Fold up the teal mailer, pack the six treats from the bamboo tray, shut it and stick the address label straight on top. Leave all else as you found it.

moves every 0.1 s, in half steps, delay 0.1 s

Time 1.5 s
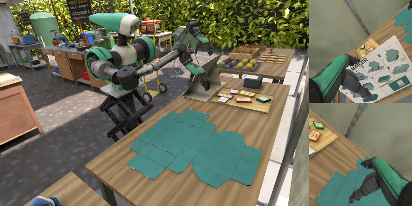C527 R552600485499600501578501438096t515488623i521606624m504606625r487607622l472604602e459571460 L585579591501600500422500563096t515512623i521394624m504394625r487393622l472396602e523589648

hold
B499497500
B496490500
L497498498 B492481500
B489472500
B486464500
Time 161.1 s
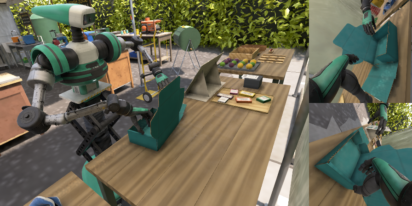C527 R477627431538590478554498584049t515515624i521579625m504579625r487579622l473581609e366589406 L507619512537587468495536593096t515520618i521386619m504385620r487384616l472387596e457556622

Le481538504
Le476544503
Le473552501
R501500503502502501500t500498500i500501500m500501500r500502500l500501500 L501500503499502497500i500499500r500502501l500501501e471550500
R504500515509512508500 L508496513502514489500t500495502i500502501m500502500e486516503
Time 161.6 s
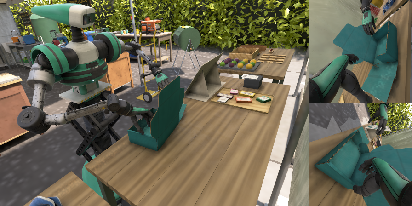C527 R476627431538590478554498584049t515515624i521579625m504579625r487579622l473581609e366590406 L507620512537587468495536593096t515521618i521386619m504385620r488384616l472387596e450569623

R507500526516522516500t500498500i500502500m500502500r500502500l500502500 L516492523504524483500t500498502m500503502r500502502l500502502
R509500530517526518500 L518492527502530482500t500494503i500504502m500502501
R510500531517526518500t500498500i500503500m500502500r500502500l500502500 L520490528503530481500t500485504i500508503m500504501r500503502l500503502
R508500532518526520500t500498500 L518488527503530481500t500499500i500499500m500501500r500502501e486532493
R508500532518524520500t500497500i500503500m500503500r500503500l500502500 L518490527503532481500t500493502i500502501m500503501r500503501l500502502e494524491
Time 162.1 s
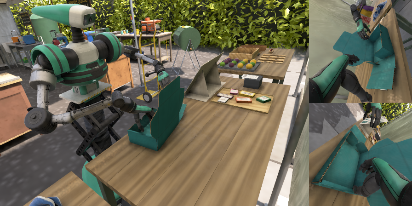C527 R478628438520597486570496571055t515512624i521582625m504582625r487582622l473584609e373592409 L512617518542582461522533592096t515510622i521392622m504389622r488388619l472391599e446574623

R509500530517524518500m500502500 L518490527503532481500t500507498i500498500m500500501
R508508527517524518500t500497500i500502500m500503500r500503500l500502500 L517492528503530481500t500501500i500502501m500499500r500502501l500502501
R507534526514522514500t500498500 L520498531502530482500t500487503i500508503m500503501
R504564522511516512500t500498500i500501500l500501500 L523510535500530486500t500504499i500499499m500499500r500498499l500496497
R504588515i500501500l500501500 L528538545496528492500l499493496
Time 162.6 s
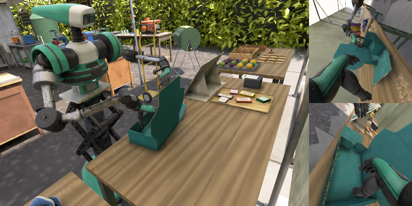C527 R479633447502600499584499554061t515509624i521585625m504585625r487586622l473587609e379596415 L517615526542575450553524581096t515506624i521395624m504391623r488390620l472396602e447580619

R503594507502502501500 L531568555488524499500t500514495i500492496m500495498r500496497l500494496e516534472
R499578504 L530584556485520504500t500508496i500494497m500496498r500496497l500496497e520540463
R499552502 L525580548486514507500l500497498e524538458
R500522500 L514546526492508504500t500502499r500498499
L504518508
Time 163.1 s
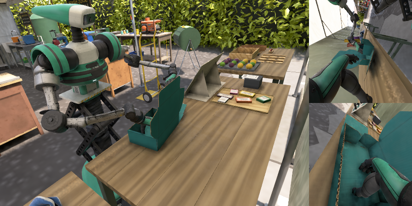C527 R480650448501600501585499552062t515507624i521583625m504584625r487586622l473588609e378600418 L523633539530569434567534566096t515521618i521386619m504385621r488385616l472389597e452589610

Ri499503500m500502501
hold
Ri499503500m500503501
Rt501501500i500504501
L504500498
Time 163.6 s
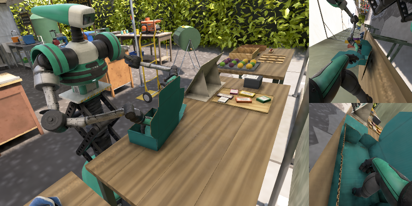C527 R480650448501600501585499552062t515508624i521584625m504584625r487586622l473588609e378600418 L523633539530569434568534566096t515521618i521385619m504385621r487385616l472387596e452589610

hold
Ri500504500m500503501
hold
Ri500504500
Ri500505500m500503501 Lt500499500m500501500
L498486484503498499500t500497501i500501500r500502502l500502502
Rm499504501 L492464461508494496500t500489504i500505502m500503501r500505503l500505503
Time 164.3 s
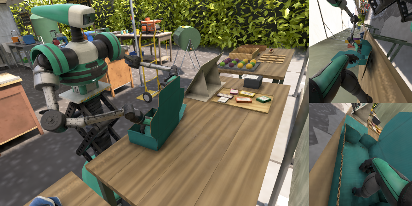C527 R480650448501600501585498552062t515508624i521584626m504585625r487586622l473588609e378600418 L523633539530569434567533566096t515520618i521386619m504386621r487385616l472388596e452589610

L486450445511492495500t500497503i500504503m500504503
L483446440511492495500m500504503r500503502l500502501
Rt501500501 L483446443511492495500t500499501i500503502m500504503r500503502l499500500e505468521
Ri500506500 L483448443511492495500t500494502i500504502m500502501e512462518
L489462456508494496500t500498501m500502501r500502501
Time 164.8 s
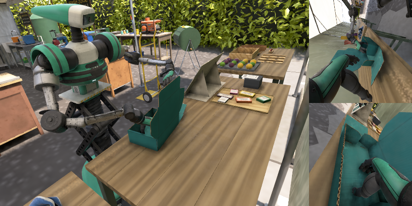C527 R480650448501600501585499552063t515508624i521586626m504585625r487586622l473588609e378600418 L519620525538574444564523574096t515515622i521391622m504391624r488391620l472396602e451583615

Ri500503499 L497480479l500498499
Rt500504500i500499500m500501500
Rt501513499i500493500m500498500
Rt501521498i500489500m500495500 L503502499
Rt501522498i500488500 Lm500502500
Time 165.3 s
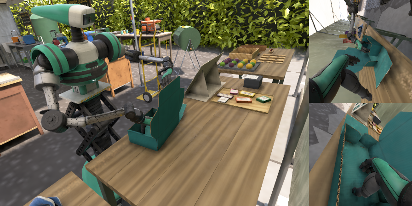C527 R480650449501600500585499552060t515511624i521587625m504584625r487586622l473588609e378600418 L518616521541574447563520575096t515514622i521393623m504392625r488392621l472394601e453579617

Rt501520498i500488500 Li498500500m500521499r500511502l500503501
Ri500489500 Lt500499500i496501500m500545486r500543495l502524507
Li495501500m501554463r502564468l505555496
Rt501503499 Li497501500m502540457r502551449l507561468
Lm502517470r502522457l505537453
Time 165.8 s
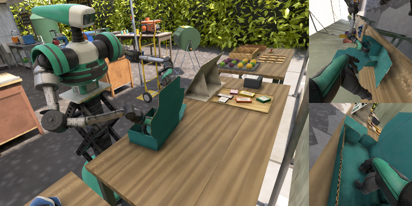C527 R481650449502600502585498552036t516530623i521582625m504579625r487586622l473588609e378601419 L518616521541574447563520575077t515513623i516394623m505447598r488451602l475439604e453579617

Lm501504488l501510466
Rt500499500 Lm500501494l500499486
Lm500500495r501500498l500499497
Rt499483502i500498500r500495500l500494500 Lr501500498l501500498
Rt499478502i500504500m500507500r500501500l500499500 Lr500500498
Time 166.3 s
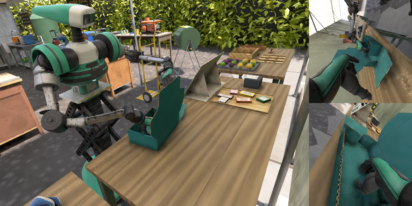C527 R481650449502600502585497552037t516529622i521582625m504579625r487586622l473588609e378601419 L518616521541574447563520575072t515513623i516394623m506456575r490461569l478461561e453579617

Rt499478502i500505500m500508501r500501500l500502500 L502502494500498500500t500497501i499503501r500499497
R493520496t499478501i500505500m500505500 L502502487501494503500r500500498
Rt499478501i500505500 L502502482501492503500t500495502i500505502r500499499
Rt499478500m500502500l500501500 L502504482501492503500i500503501
Rt499481500i500505500l499502499 L501506481499490504500t500494501i500506501
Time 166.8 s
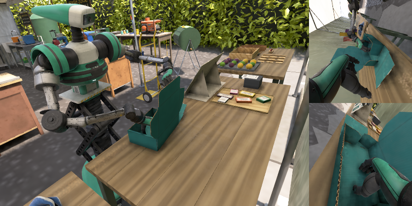C527 R481650449501600501585499552059t516513624i521586625m504585625r487585622l473588609e379600419 L518617518542575449558521578066t515508624i515399625m506456574r490460567l479461560e454579616

Rt499482499 L502504482499490504500t500484503i500516503m500500498r500500498l500499498
Rt499489499i500502500m500500501 L501502481499492504500t500497500i500501500m500500501r500500499l500499500
Rt500506500 L503502481499492504500t500500499i500494498m500500501
Rt500512501l499503499 L502506482501490503500r500500501l500500501
Rt501514501i500499501 L502504482499490502500t500499499i500493498
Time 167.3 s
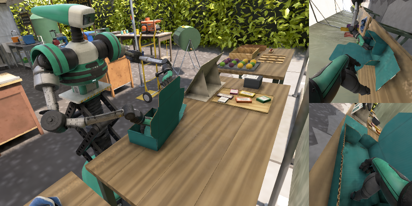C527 R480650449502600501585498552077t515496624i521588625m504588625r487585622l473587610e378601419 L518617514543576452551523583054t515501625i515408627m506456574r490460566l479460559e455580615

Rt501514500m500497501 L502506482498492503500t500497500i500500498
Rt501514500i500498500 L503504481499492504500t500496500i500502498
Rt501513500m500496501 L503504481499490504500t500496500i500492498
Rt501512500i500497500 L502504482499490504500t500496500i500489499
Ri500497500m500495501 L502504482499492504500t500496500
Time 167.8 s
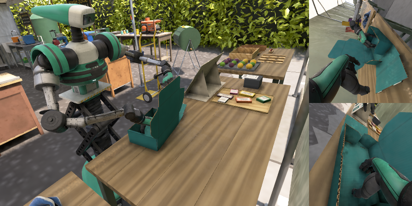C527 R480650449501600501585498552066t515506624i521587625m504587625r487585622l473587610e378600418 L518618509545578456542526587054t515496625i515399625m506456574r490460566l479461560e456580614

Rt500511500i500497500 L503504481501492503500t500496500e509494497
L503504481501490503500t500496500
Ri500498500m500495501 L502504482499490504500t500496500
Rm500494501 L502506482499492504500t500497500
L503506481499492504500t500497500
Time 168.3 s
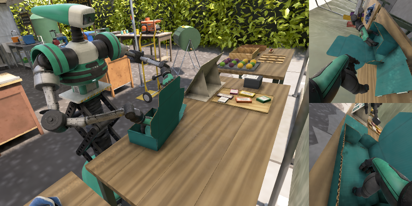C527 R480650449501600501585499552062t515510624i521585625m504587625r487585622l472587610e378600419 L518619505545579459534527590048t515491625i515399625m506456574r490460566l479461560e458579613

Rt501507501 L503504481499490504500t500492500
Ri500501500 L502504482501490503500t500496500i500505502m500500499r500500499
Rt501506501m499494501 L502504482501492503500t500486498i500517503m500500497r500500497l500500498
Rt501505500 L502504482499492504500t500499500i500502500m500501500r499500500l500501500
Rm499493500 L502504482499490504500t500497500i500502498m500500501r500500501
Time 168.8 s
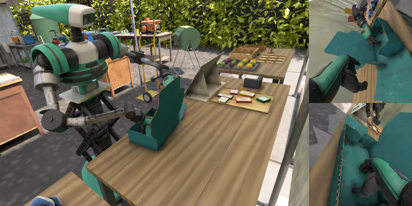C527 R480650449501600500585499552061t515510625i521585625m504586626r487585622l472588610e378600419 L519621500546581463525528593031t515479624i515410627m506457573r490460565l479461559e460581610

Rt501504500 L502504479499490504500i500502498l500500501
Rt501504500 L502504479501492503500t500493500i500508499
Rm500494500 L503504481501492503500t500493500i500511500
Rt501503500 L503504481499492504500t500492500i500512500
L502506482499490504500t500499500i500512500
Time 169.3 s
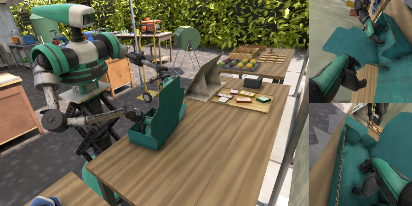C527 R480650449501600500585499552060t515510625i521585625m503585625r487585622l472588610e378600419 L519621496546582467517529594023t515475624i515418626m506456574r490460566l478461560e461584607

Rt501502500 L502504482501490503500t500498500i500512500
L503504481501492503500t500498500i500512500
Rt501502500m501495500 L503504481499492504500t500492500i500513500
Rt501501500 L502504482499490504500t500494499i500507499
Rm501496500 L502506482501490503500t501483495i502516495m500500497r500500497l501500498
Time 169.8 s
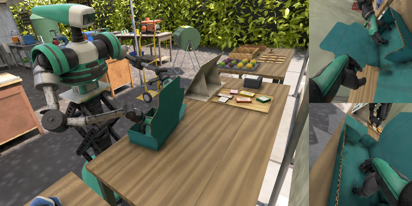C527 R481650449501600500585499552060t515510624i521585625m504585625r487585622l472588610e378600419 L519623491546584470507530595007t515469624i515437626m506456574r490460566l478461560e461590602

L502508479499490502500t500499500i501504500m500500501r499500500l501500500
Rt501500500 L500526483499492502500t500501501m500500501r500500501
L498552489501494503500t499504502i499498502l500500501
Rm500497500 L490564491501496503500t500499501i500503501
Rt501499501m500498501 L476560486t499497500i500505500
